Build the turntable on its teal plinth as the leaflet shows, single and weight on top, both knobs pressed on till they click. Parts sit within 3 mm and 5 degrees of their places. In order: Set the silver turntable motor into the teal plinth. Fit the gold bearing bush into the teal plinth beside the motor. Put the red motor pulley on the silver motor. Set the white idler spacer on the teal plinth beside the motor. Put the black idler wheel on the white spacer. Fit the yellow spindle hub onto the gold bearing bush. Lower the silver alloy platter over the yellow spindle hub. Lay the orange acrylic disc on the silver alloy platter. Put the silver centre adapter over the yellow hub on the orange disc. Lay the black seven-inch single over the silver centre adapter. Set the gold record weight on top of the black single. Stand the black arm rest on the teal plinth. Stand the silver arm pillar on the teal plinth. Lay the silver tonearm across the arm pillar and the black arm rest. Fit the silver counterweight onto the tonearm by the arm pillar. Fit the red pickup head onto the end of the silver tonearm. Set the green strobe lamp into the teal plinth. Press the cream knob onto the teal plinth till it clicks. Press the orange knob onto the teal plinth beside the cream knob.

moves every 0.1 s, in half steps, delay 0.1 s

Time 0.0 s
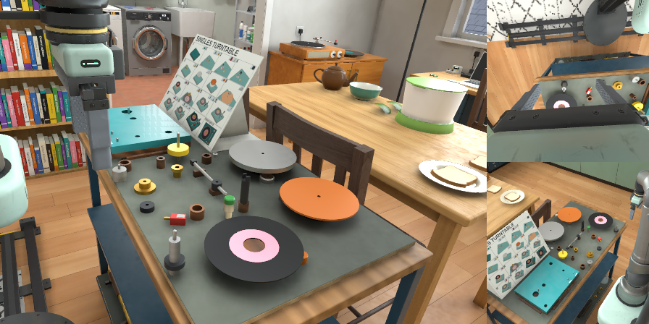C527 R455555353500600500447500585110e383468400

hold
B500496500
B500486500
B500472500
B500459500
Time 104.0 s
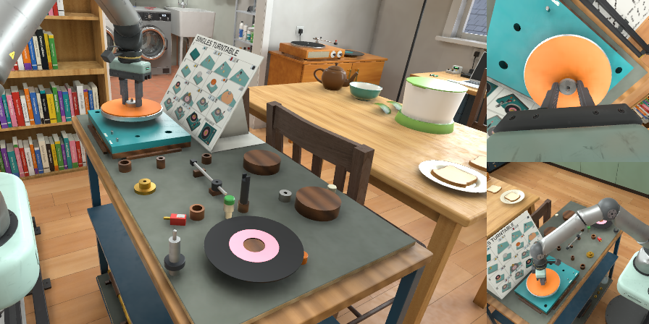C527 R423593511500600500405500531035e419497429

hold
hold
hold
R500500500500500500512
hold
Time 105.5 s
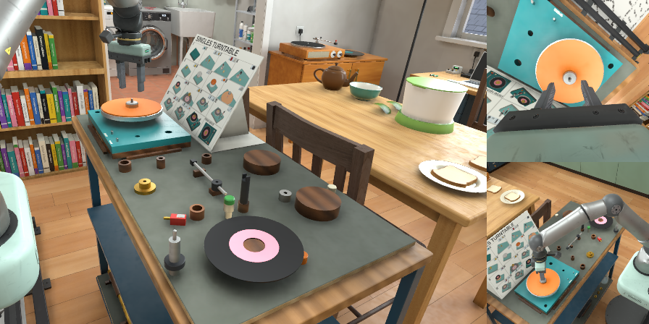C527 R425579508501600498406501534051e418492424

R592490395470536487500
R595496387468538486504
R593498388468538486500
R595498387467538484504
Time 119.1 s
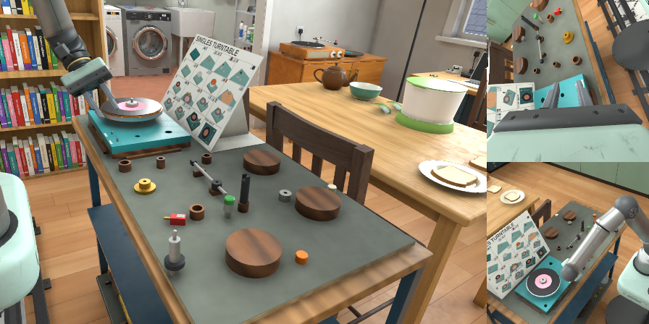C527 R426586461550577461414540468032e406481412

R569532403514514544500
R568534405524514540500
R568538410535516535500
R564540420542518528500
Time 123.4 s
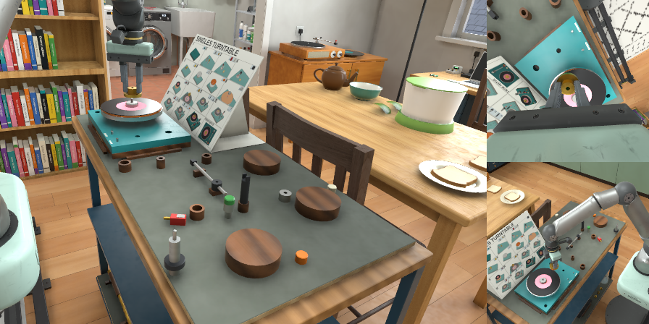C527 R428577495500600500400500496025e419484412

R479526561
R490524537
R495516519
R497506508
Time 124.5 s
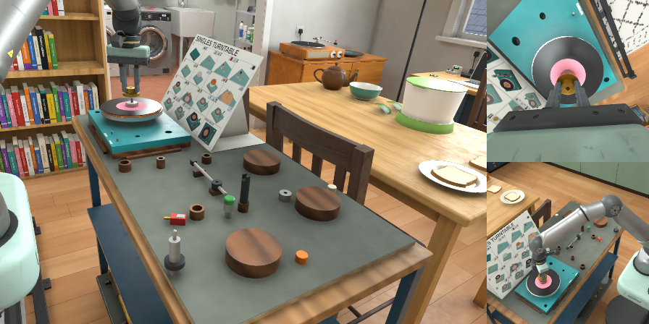C527 R423582511500600500400500496025e419494425

R503514497
R503518497
R500516500
R500516500
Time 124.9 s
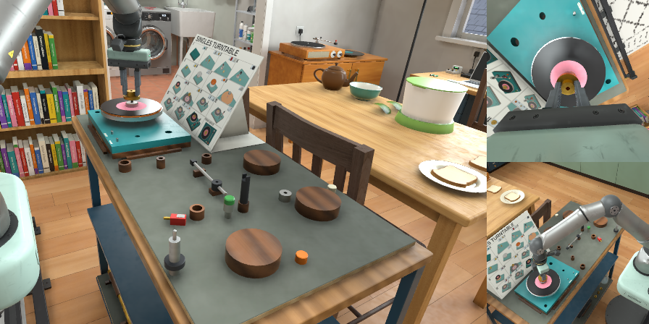C527 R423585510500600500400500496025e419495426

R500516500
hold
hold
hold
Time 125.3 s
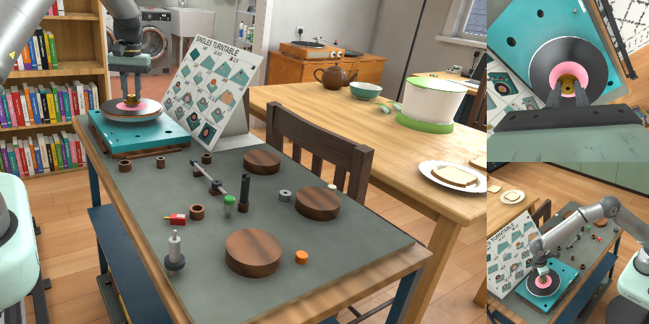C527 R423588510500600500400500496025e419495426

hold
hold
R500500500500500500511
hold
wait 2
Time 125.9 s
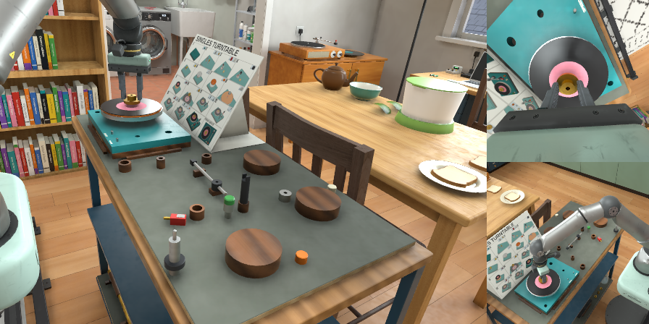C527 R423588510500600500400500496036e419495426

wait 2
R500484500
R503464497500502500500
R513450484500508500500
R529448466500514500500
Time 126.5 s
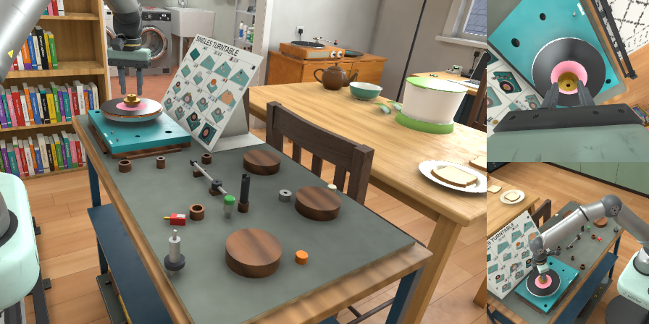C527 R424583510500600500400500497036e419494425

R554454438500526500500
R574464414500536500500
R584474403498536501500
R586484400498534501500
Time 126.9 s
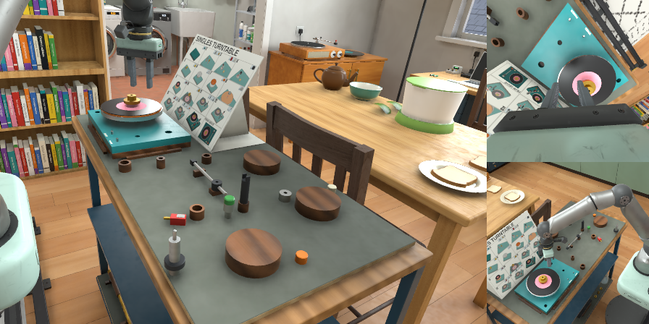C527 R437574495500600500402500519036e420485413

R587496399500530500500
R587506399500524500500
R587512399498522501500
R586512400498522501497
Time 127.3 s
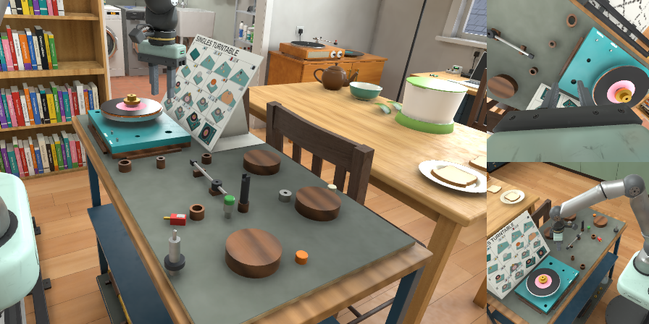C527 R456573472500600501408500539036e422477399

R586512400500522500500
R588514401499522498500
R587514399499522498500
R586514400500522500500
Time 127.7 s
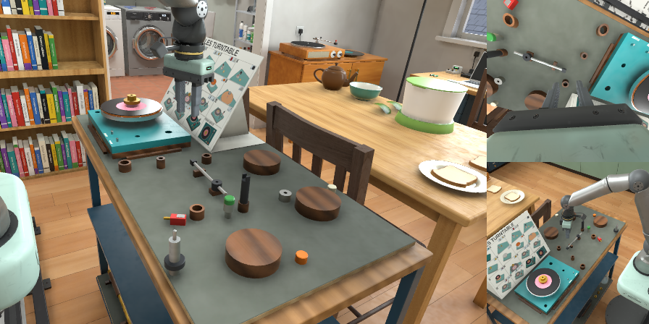C527 R475576450500600500416500554033e424475390

R586516400498524501500
R586520400498528501500
R584526403500534500500
R580528407499536498500
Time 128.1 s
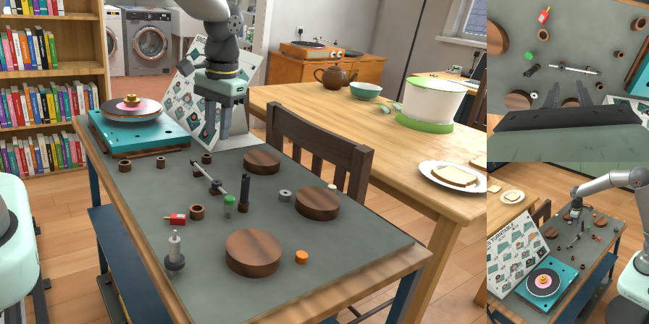C527 R494580428499600500429499570033e429475384

R567526423499532498500
R551520441499524498500
R532512462500516500500
R517506479500508500500
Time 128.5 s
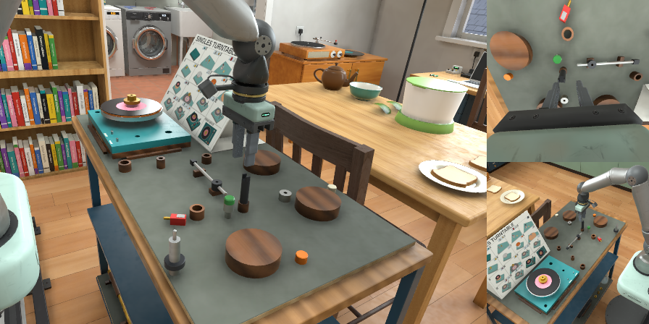C527 R508586412500600500447500585033e438479381

R508502492
hold
hold
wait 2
R500514500
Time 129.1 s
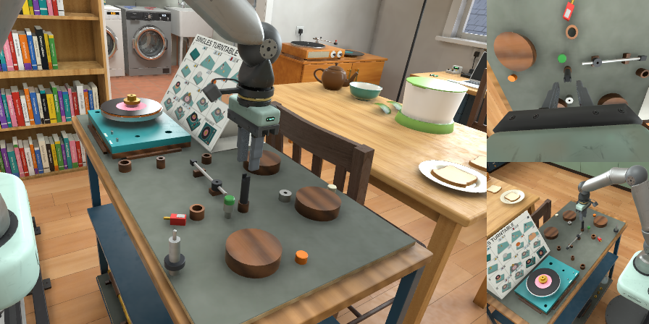C527 R509586411500600500447500585033e439479381

R500532500500498500500
R500548500
R500554500
R500548500
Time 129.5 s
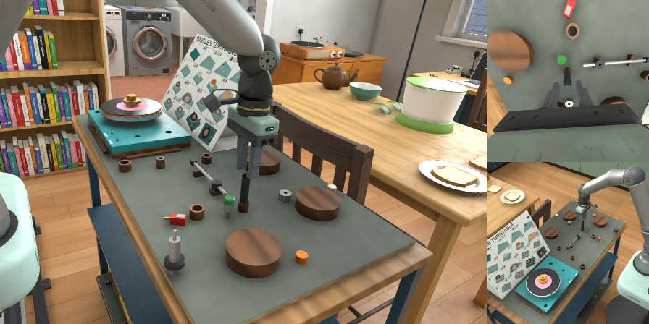C527 R509594411500600500447500585033e443482383

R502536499
R500518500
R500506500
hold
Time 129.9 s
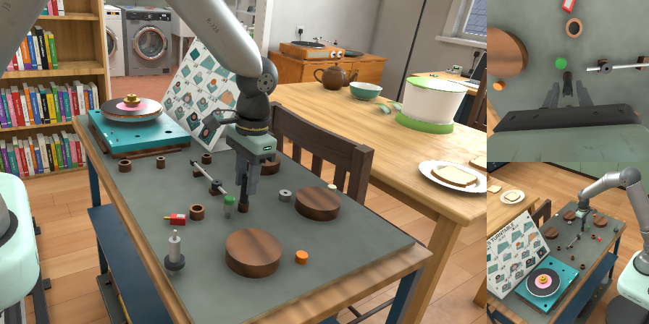C527 R509600411500600500447500585033e445483384

R500500500500500500467
hold
hold
hold
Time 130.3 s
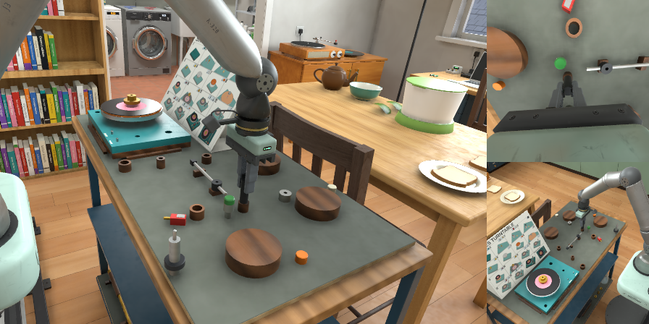C527 R509600411500600500447500585016e445483384

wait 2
R500482500
R500464500
R499444498
R497434503
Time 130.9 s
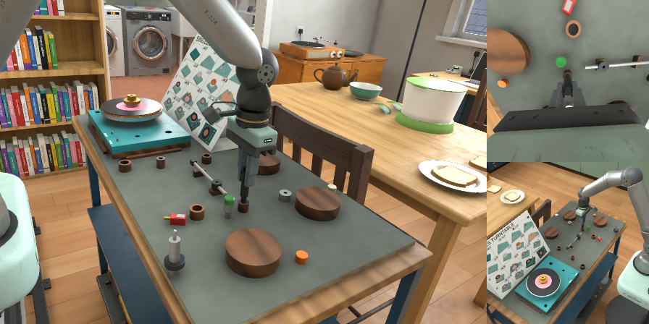C527 R509593411500600500447500585016e442481383

R475432522
R450444545
R426466567
R411488582
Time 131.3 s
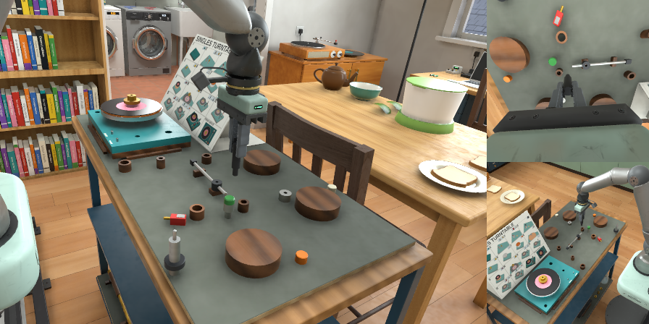C527 R499581420500600500447500585016e431476382

R403500588
R404500587
R404500585
R404500587
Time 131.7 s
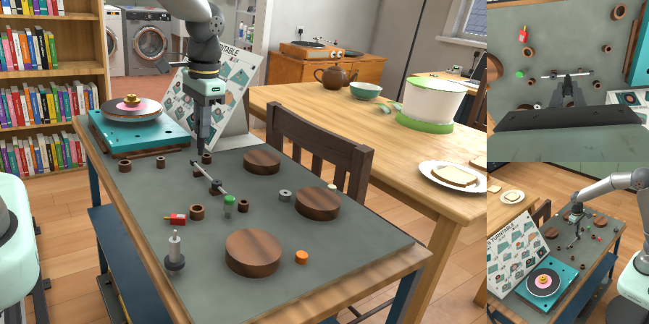C527 R481581437500600500447500585016e425474385

R404500587
R403500588
R404498585
R404498585
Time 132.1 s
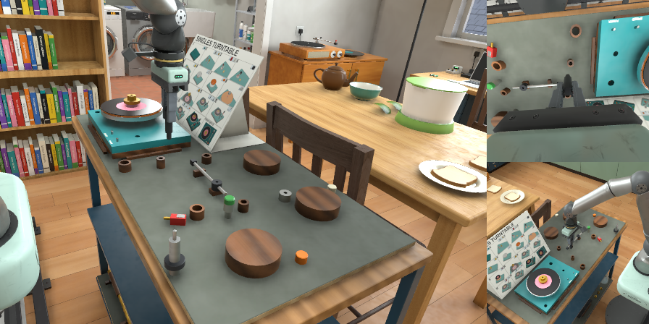C527 R456581458500600500447500585016e418474392

R406500586
R412506579
R434522559
R459536537
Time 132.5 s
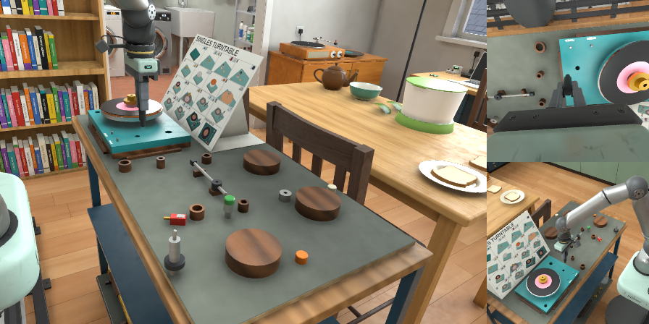C527 R438583475500600500447500585016e415477401

R482534519
R494522507
R498510501
hold
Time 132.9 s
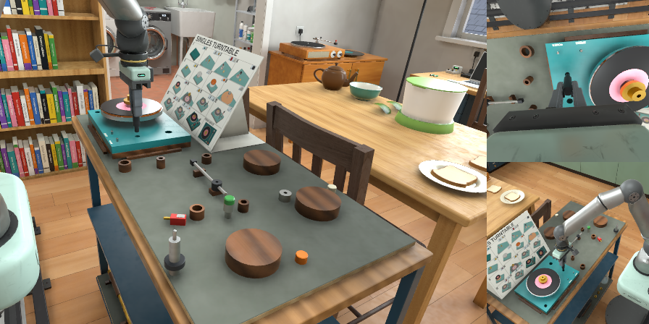C527 R435588477500600500447500585016e415479405

hold
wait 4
R502508499
R502518499
R502524499
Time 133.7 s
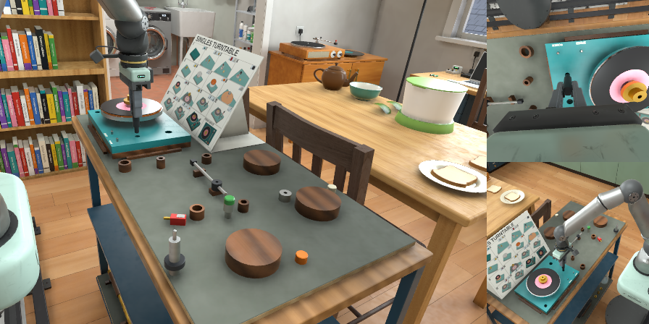C527 R436589477500600500447500585016e415479405

R500524500
R500522500
R500518500
R500512500
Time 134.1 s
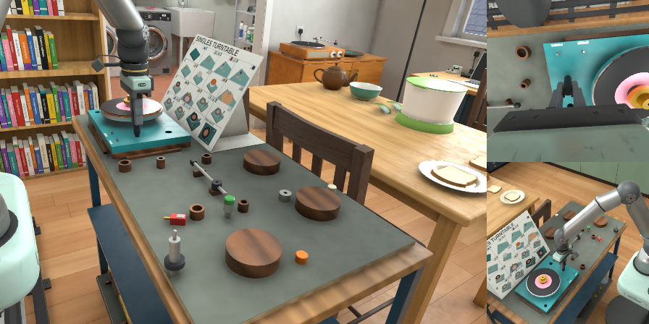C527 R436594477500600500447500585016e417480408

hold
hold
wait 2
R500500500500500500511
hold
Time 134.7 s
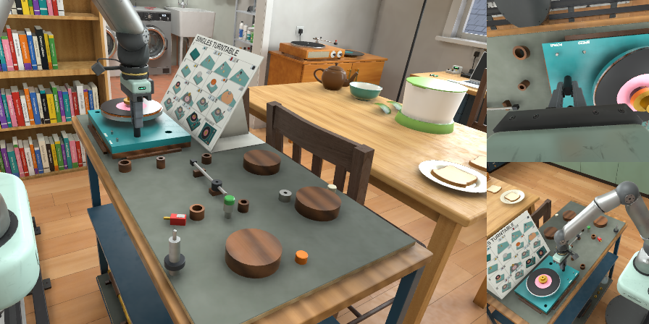C527 R436596477500600500447500585016e417481408

hold
hold
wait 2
R500482500
R500460500
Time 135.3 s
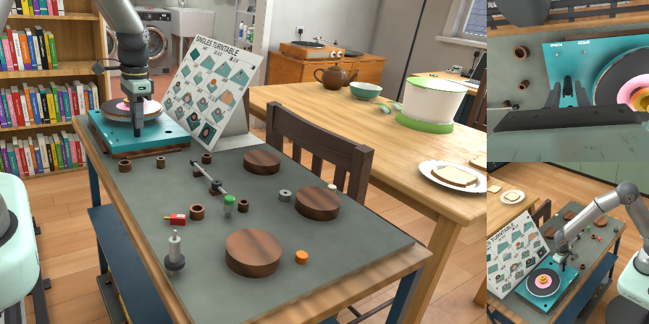C527 R436594477500600500447500585027e417480408

R499444498
R502436495
R515440463
R528450429
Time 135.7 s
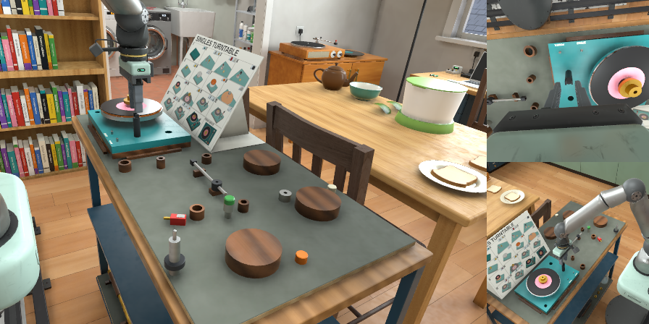C527 R436583476500600500447500585027e414477403

R540460400
R546470384
R548482375
R548492375498500501503
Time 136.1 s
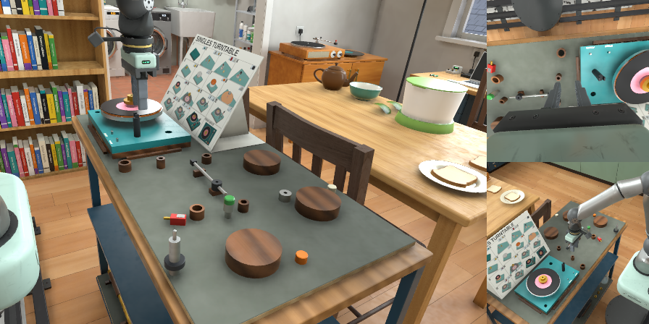C527 R445575453500600501447500585027e410470386

R548502375
R550508374
R550510374
R548512375500500500504
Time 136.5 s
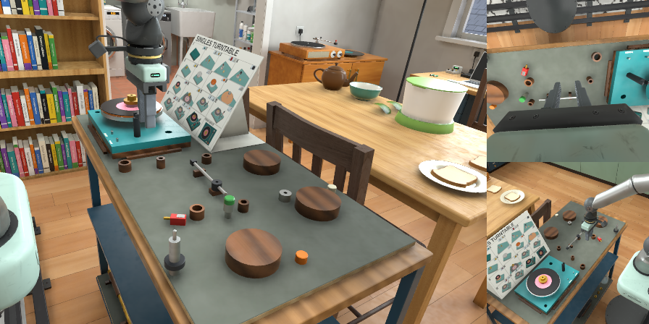C527 R456575425500600500447499585030e404467372

R548512375
R550512374
R550514374497502499500
R548516375
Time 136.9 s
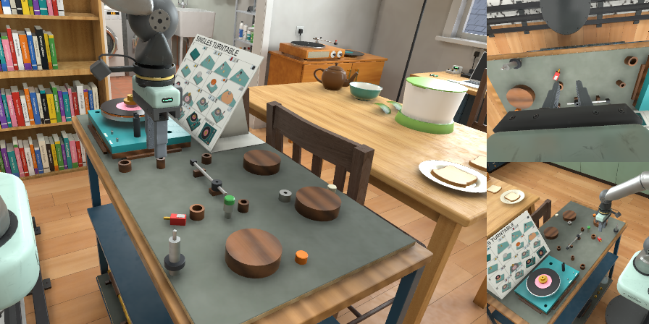C527 R468578394500600501447499585031e401466364

R547524377
R548530384
R541528402
R532522423
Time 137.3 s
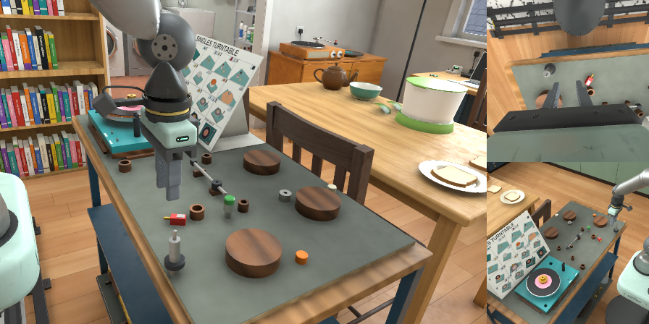C527 R477583371499600501447499585031e406467364

R520514450
R512508473
R506504489
hold
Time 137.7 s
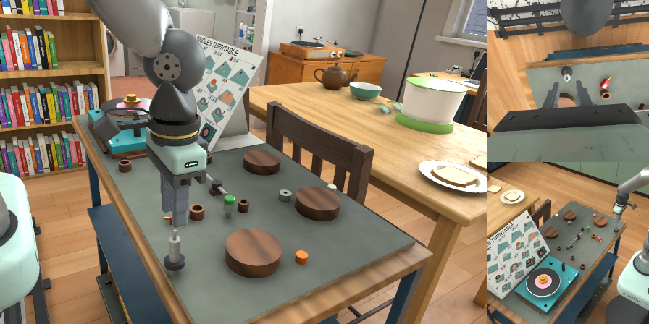C527 R481586362500600500447500585031e412468365

hold
hold
hold
R500518500
R500536500
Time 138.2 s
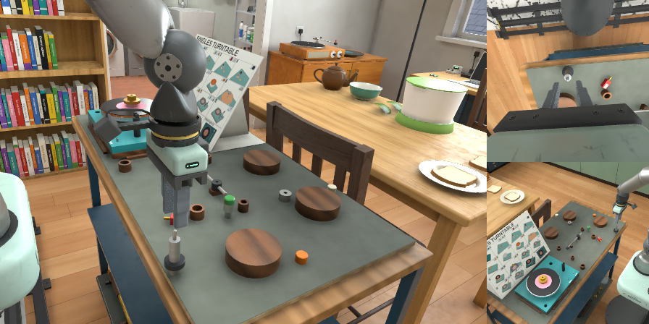C527 R481587361500600500447500585031e414468365

R502554499
R500562500
R500558500
R500542500
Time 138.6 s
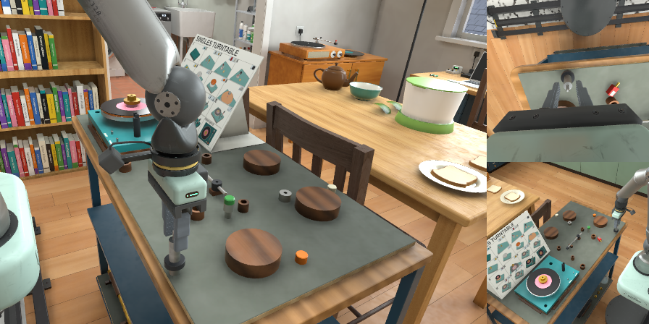C527 R481599361499600500447500585031e422470368

R500522500
hold
hold
R500498500500500500468
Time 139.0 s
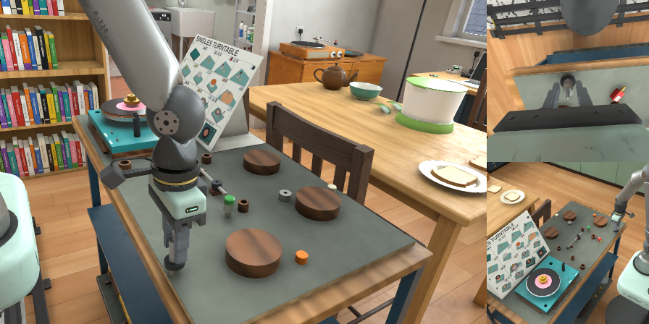C527 R481603361500600500447500585031e427472369

R500500500
hold
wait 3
R500482500
R500464504
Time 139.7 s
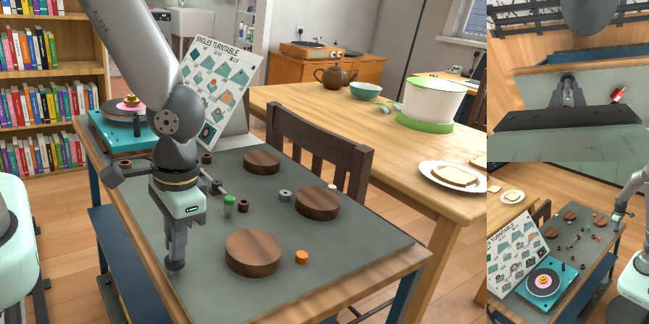C527 R481602361500600500447500585017e425471369

R493450529
R489448559
R481462593
R476480617
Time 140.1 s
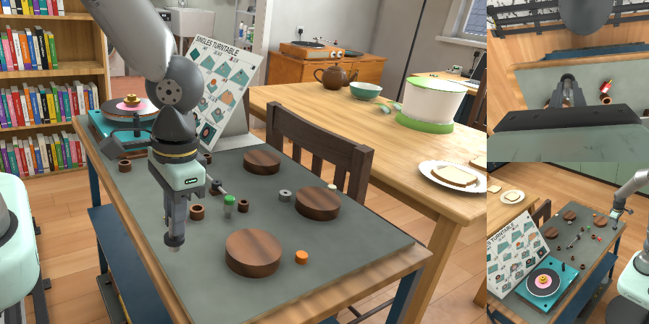C527 R479592371500600500447500585017e415468368

R473490629
R473490629
R474490631
R474492631
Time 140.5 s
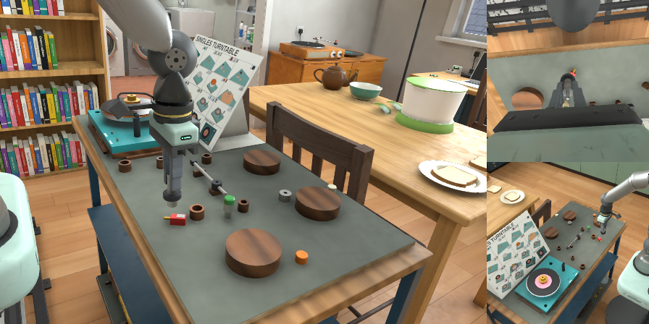C527 R474589395500600499447501585017e413468372

R473492629
R475490628
R474490631
R474490631
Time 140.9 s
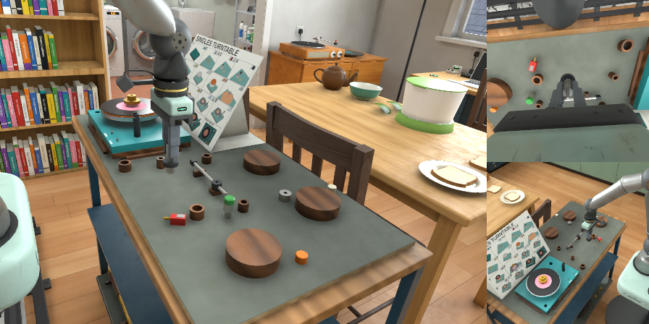C527 R467587427500600499447500585017e415471384

R473490629
R473490629
R474492631
R474492631
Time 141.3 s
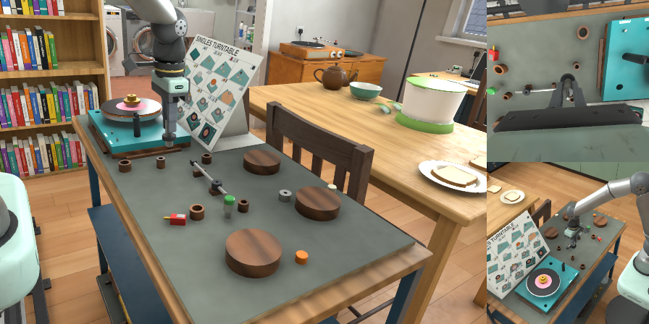C527 R462585453500600499447500585017e418474394

R475492628
R477494619
R480514591
R487532560
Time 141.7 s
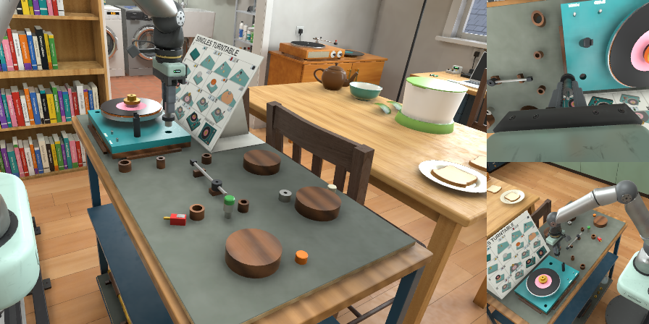C527 R456584483500600499447500585017e421485413

R496532530
R499522509
R500512500
hold
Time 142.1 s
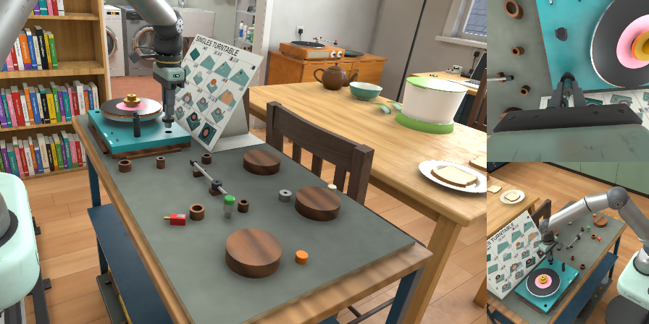C527 R454590489500600500447500585017e422488417

hold
hold
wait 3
R502508499
R502518499
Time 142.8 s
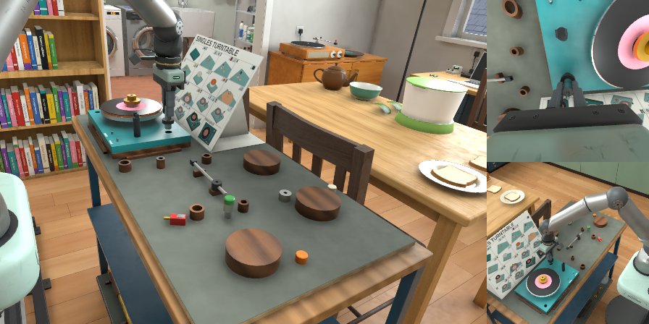C527 R455591489500600500447500585017e422488417

R502522499
R500522500
R500522500
R500520500
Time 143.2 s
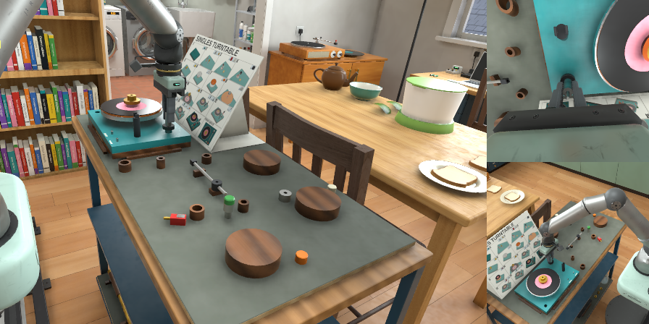C527 R455596489500600500447500585017e423490419

R500512500
hold
hold
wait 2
R500500500500500500511
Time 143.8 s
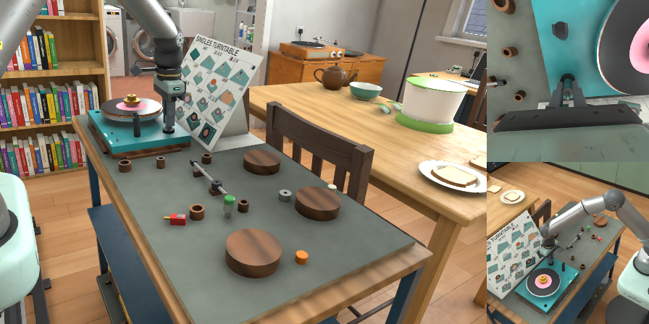C527 R455597489500600500447500585017e423490419

hold
hold
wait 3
R500482500
R500462500
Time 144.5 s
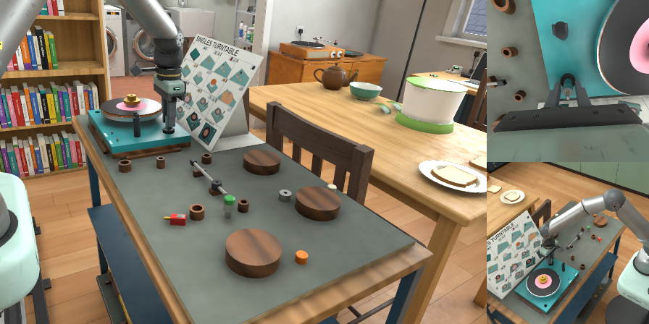C527 R455597489500600500447500585028e423490419

R500446500
R501438497500502500500
R509436485500514500500
R519442468498530501500
